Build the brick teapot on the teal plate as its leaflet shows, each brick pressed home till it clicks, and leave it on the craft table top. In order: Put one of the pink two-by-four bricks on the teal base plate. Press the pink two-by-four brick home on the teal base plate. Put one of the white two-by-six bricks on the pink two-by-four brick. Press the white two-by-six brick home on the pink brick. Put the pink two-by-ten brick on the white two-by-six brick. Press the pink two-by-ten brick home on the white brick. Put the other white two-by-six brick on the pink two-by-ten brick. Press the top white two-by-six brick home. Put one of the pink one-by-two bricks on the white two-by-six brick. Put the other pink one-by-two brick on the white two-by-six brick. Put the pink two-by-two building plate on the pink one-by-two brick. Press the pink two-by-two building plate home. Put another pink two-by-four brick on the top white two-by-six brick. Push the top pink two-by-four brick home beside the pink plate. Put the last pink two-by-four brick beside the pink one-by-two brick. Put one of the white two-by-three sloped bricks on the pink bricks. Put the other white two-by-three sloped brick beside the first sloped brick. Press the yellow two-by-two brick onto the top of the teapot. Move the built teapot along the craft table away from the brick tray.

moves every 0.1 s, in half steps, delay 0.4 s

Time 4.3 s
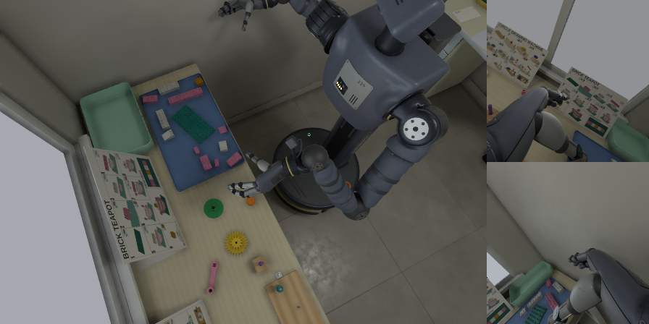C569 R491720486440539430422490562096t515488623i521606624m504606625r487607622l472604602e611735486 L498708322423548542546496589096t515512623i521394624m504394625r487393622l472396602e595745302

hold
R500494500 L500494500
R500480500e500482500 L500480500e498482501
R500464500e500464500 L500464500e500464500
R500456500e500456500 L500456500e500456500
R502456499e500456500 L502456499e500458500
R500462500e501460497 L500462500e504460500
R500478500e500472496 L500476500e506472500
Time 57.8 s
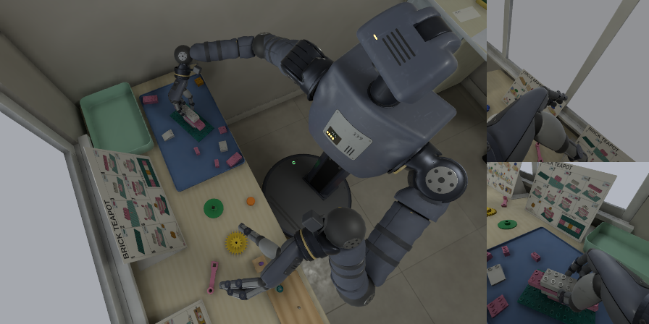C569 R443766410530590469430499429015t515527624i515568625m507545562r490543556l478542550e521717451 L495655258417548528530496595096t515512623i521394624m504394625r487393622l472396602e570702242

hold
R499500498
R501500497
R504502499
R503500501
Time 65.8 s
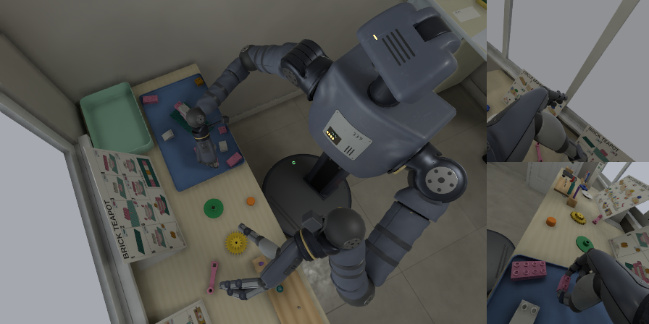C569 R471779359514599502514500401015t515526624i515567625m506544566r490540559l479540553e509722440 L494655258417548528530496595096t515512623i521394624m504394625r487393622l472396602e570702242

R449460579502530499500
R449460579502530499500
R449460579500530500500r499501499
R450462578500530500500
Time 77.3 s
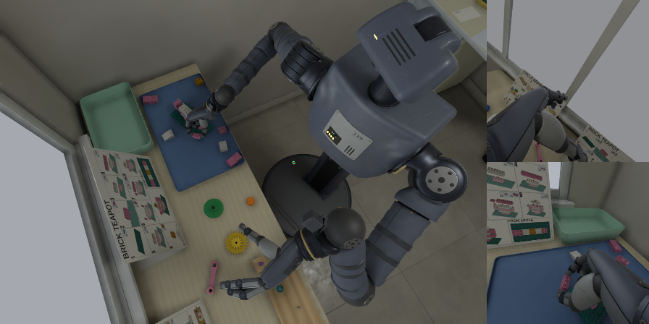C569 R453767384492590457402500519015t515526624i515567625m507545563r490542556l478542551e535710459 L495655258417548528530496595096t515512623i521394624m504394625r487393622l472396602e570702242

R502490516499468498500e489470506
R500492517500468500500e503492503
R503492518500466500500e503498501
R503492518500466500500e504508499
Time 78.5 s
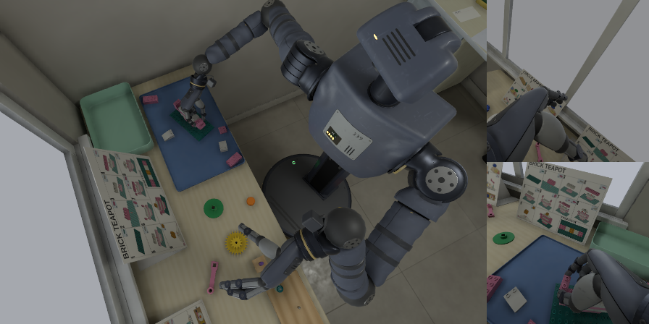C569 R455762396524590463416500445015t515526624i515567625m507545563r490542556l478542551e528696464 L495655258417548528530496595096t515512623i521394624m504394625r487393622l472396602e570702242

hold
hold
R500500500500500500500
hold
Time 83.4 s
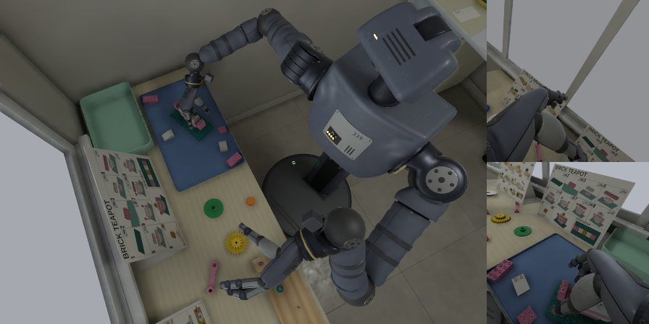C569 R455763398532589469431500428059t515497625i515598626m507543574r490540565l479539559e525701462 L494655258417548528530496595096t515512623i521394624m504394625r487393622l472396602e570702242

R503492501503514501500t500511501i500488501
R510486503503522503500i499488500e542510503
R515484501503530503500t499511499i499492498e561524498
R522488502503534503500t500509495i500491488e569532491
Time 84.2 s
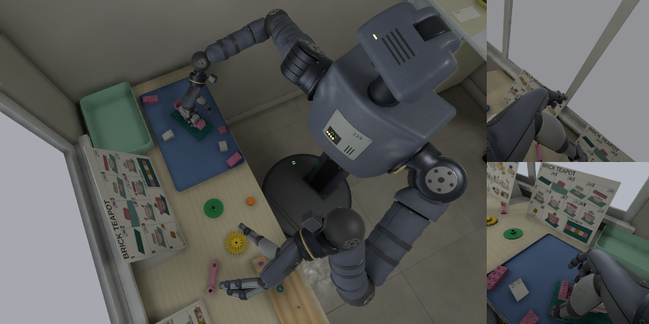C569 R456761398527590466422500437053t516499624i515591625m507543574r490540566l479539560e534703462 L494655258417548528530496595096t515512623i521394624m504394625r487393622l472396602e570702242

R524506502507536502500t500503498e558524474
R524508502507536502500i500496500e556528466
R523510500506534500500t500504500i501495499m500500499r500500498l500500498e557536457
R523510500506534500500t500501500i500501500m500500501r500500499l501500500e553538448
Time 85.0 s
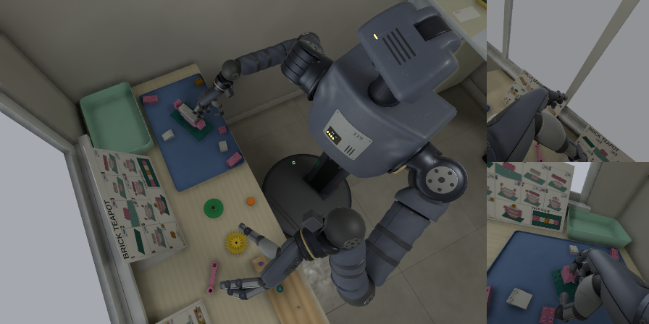C569 R467762399503594466400500491024t516519607i517573607m507543574r490540566l479539559e563719450 L495655258417548528530496595096t515512623i521394624m504394625r487393622l472396602e570702242

R520514501506536498500e522510473
R520516501507534497500e514508480
R517516500507534497500e506508483
R517518500506536498500e501510485
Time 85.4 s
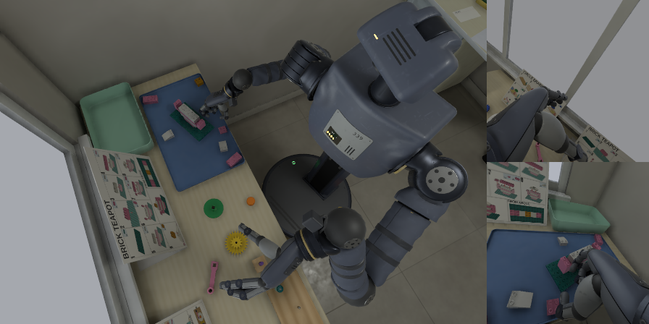C569 R472764399494595470402500519025t516519607i517575607m507543575r490540566l479539560e574726438 L495655258417548528530496595096t515512623i521394624m504394625r487393622l472396602e570702242

R515518501505536496500e494512489
R513520500505536496500e485514493
R511520500505536496500e479514495
R511522500505536496500e471516498
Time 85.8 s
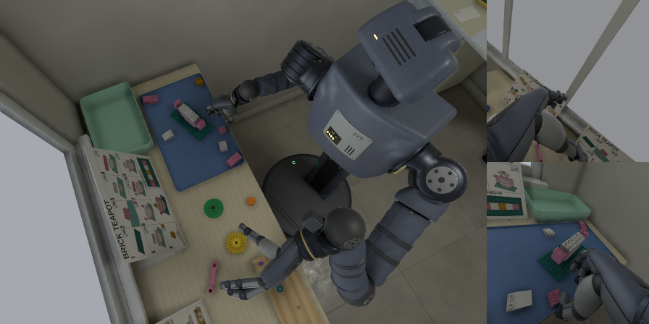C569 R476767399488597477410500544025t516519607i517575607m507543575r490540566l478539560e578728432 L495655258417548528530496595096t515512623i521394624m504394625r487393622l472396602e570702242

R510522498504536494500e465518498
R506522498504534494500e459518498
R504524499504534494500e454518498
R502522499502534495500e457520493
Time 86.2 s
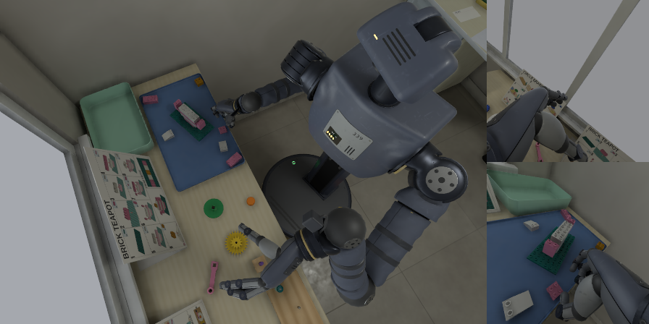C569 R479772400485598484426500568025t516519607i517575607m507543575r490540566l478539560e575731430 L495655258417548528530496595096t515512623i521394624m504394625r487393622l472396602e570702242

R502520499502530495500e471524479
R502514499502522495500e480518480
R502508499501514497500e484510491
R500504500500508500500e489504498
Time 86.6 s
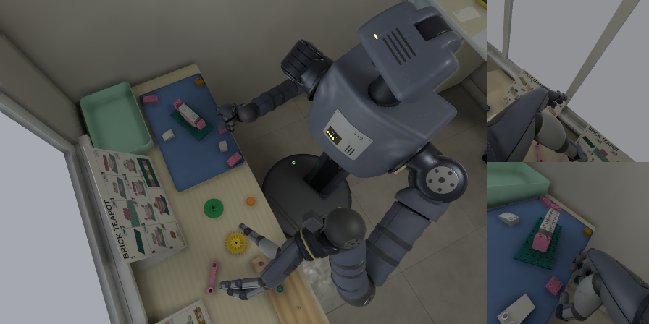C569 R480777400485599491447500585025t516519607i517575607m507543575r490540566l478539560e567735430 L495655258417548528530496595096t515512623i521394624m504394625r487393622l472396602e570702242

hold
hold
hold
R495510498
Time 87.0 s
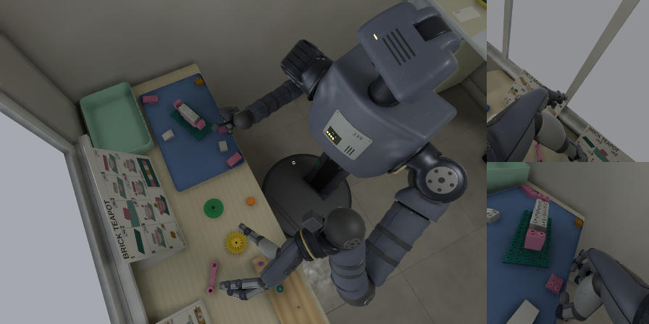C569 R481780400487599495463500593025t516519607i517575607m507543575r490540566l478539560e562739427 L495655258417548528530496595096t515512623i521394624m504394625r487393622l472396602e570702242

R490524495
R492538496500502500500
R495542498
R499532498e494500502
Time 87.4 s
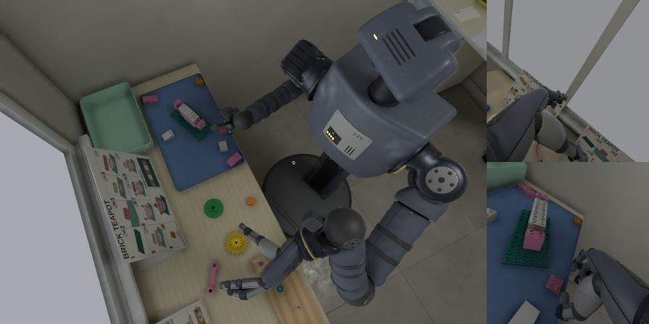C569 R481781400487599495464500593025t516519607i517575607m507543575r490540566l478539560e561739427 L495655258417548528530496595096t515512623i521394624m504394625r487393622l472396602e570702242

R500520500t500504499i500496500e490496512
R501510502t501512500i501488501e493496509
R500504500t501511500
Ri501495500
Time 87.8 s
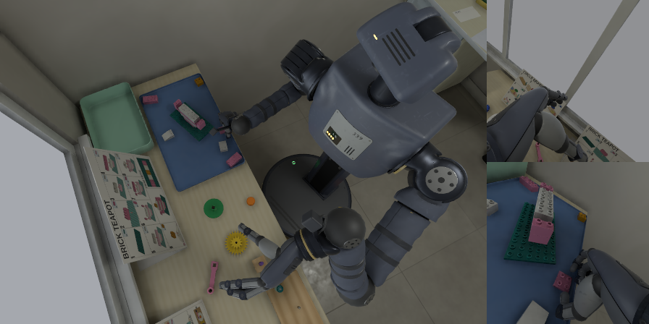C569 R479788399487599495465500594025t516519607i517575607m507543575r490540566l478539560e561740424 L494655258417548528530496595096t515512623i521394624m504394625r487393622l472396602e570702242

Rt500497499i500498498m500500499
Rt500500498i501495497m500500497r500500498l501500498
Rt500503497i501493496r500500497
Rm500500497r500500497l501500497
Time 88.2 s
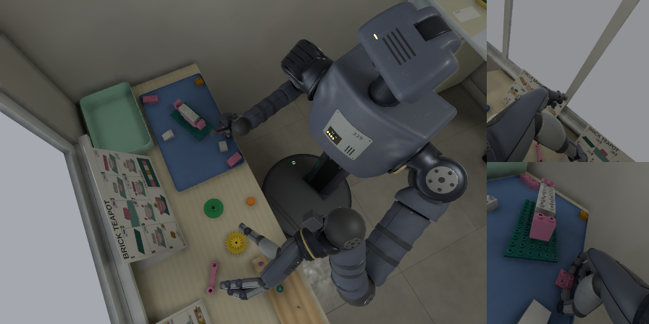C569 R479790399486599495465500594015t517526607i517568609m507543575r490540566l478539560e559740426 L495655258417548528530496595096t515512623i521394624m504394625r487393622l472396602e570702242

Rt500507498i501493498m500500497r500500497
Rt500506498i501492498m500500497r500500497l501500497
R501496502m500500497r500500497
R501490502m500500497r500500497l500500498
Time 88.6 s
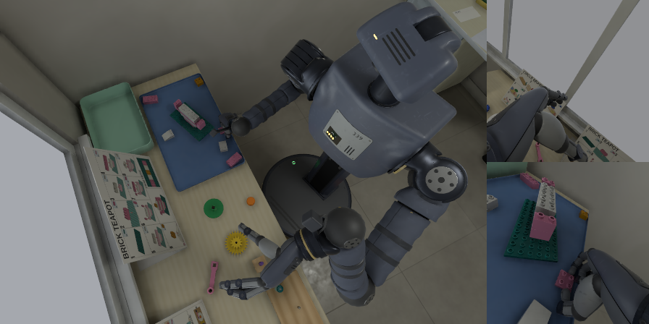C569 R479791399487599495465500594016t517524606i517567607m507543572r490540564l479539558e559740426 L494655258417548528530496595096t515512623i521394624m504394625r487393622l472396602e570702242

R500484500m500500497r500501497l500500498
R500482500
R500480500500496500500m500500497r500501498l500501498
R500478500500492500500
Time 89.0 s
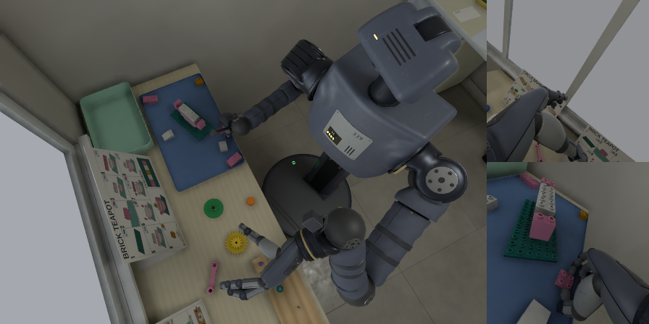C569 R479790399487599495465500594015t517525607i517567608m507543568r490540560l479539555e559740426 L495655258417548528530496595096t515512623i521394624m504394625r487393622l472396602e570702242

R498476501500482500500
R498476501500470500500m500501499r499501499l500501499e498472546
R498476501500464500500e497464555
R498476501500464500500e496462553
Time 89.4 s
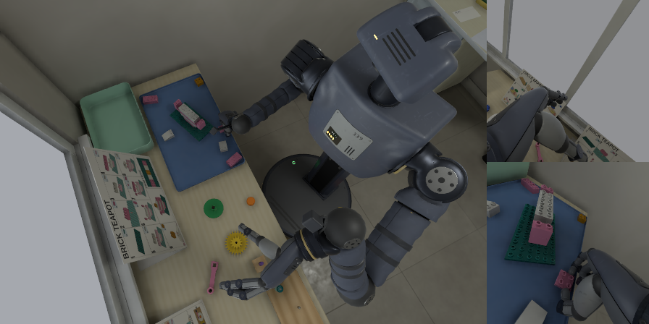C569 R479786399487599495463500593015t517525607i517567608m507543564r490541558l479540552e559739427 L495655258417548528530496595096t515512623i521394624m504394625r487393622l472396602e570702242

R498476501500464500500m500501499r500501499l500501499
R496476500500462500500
R496476500498462501500
R494476502498464501500
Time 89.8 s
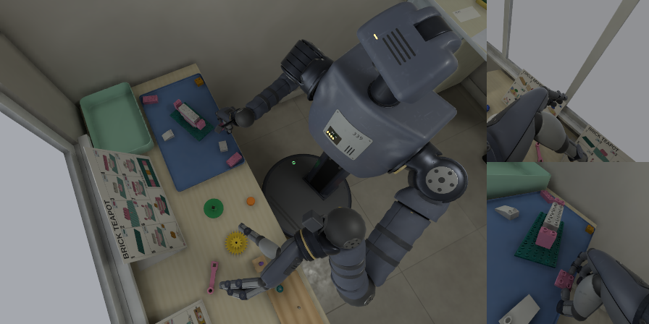C569 R479780399488599492443500582016t517525607i517567608m507544563r490542557l478541551e559734435 L495655258417548528530496595096t515512623i521394624m504394625r487393622l472396602e570702242

R492476501500464500500e482448549
R491476499500464500500e478446549
R489478500500464500500e478444545
R489480500500464500500e482446539
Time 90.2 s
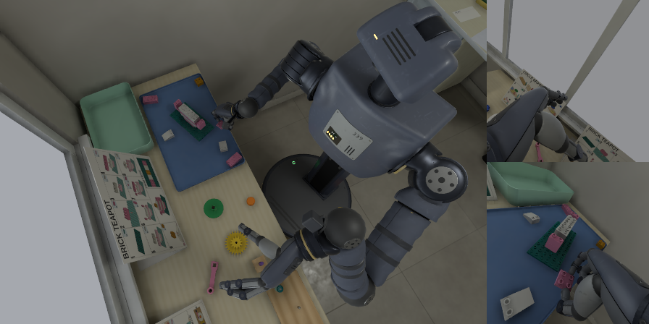C569 R478775399491599489422500563016t517525607i517567608m507545562r490542556l478542551e558725446 L494655258417548528530496595096t515512623i521394624m504394625r487393622l472396602e570702242

R487480499498464501500e495460526
R485480499498464501500e507476512
R482482498500462500500e507484508
R480486499500462500500e500486506
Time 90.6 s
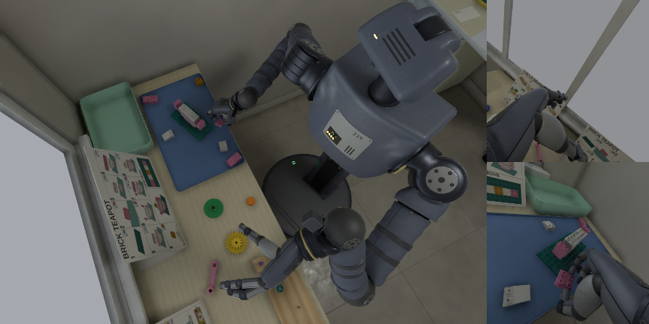C569 R476770399495599487408500539016t517525607i517567608m507545562r490542556l478542551e553713457 L494655258417548528530496595096t515512623i521394624m504394625r487393622l472396602e570702242

R477490500500464500500e492488507
R477492500500464500500e488488509
R476494498498464501500e481488507
R476496498498464501500e477490507
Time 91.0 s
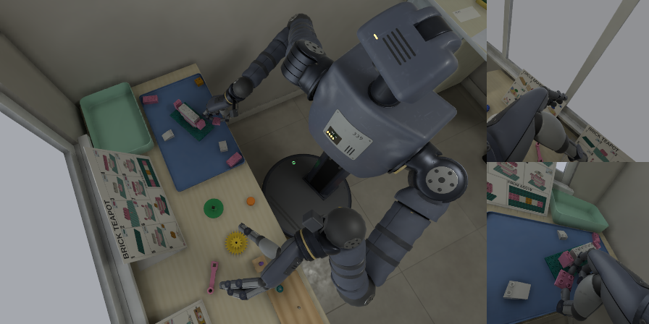C569 R473766398499599486401500511016t517525607i517567608m507545562r490542556l478542551e553706461 L495655258417548528530496595096t515512623i521394624m504394625r487393622l472396602e570702242

R476496498500464500500e471490507
R475498497500462500500e466490506
R473498497501462502500e465492504
R474498499501464502500e467496502
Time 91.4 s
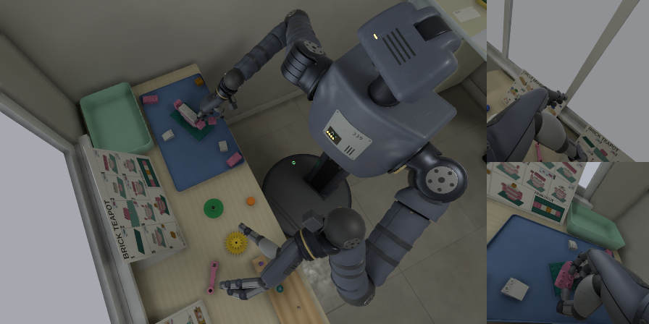C569 R467765398503599485401500483016t517525607i517567608m507545562r490542556l478542551e550703462 L495655258417548528530496595096t515512623i521394624m504394625r487393622l472396602e570702242

R476498498500464500500e467504497
R478500498500464500500e467512493
R480504497500464500500e469516490
R482508498500468500500e472518487
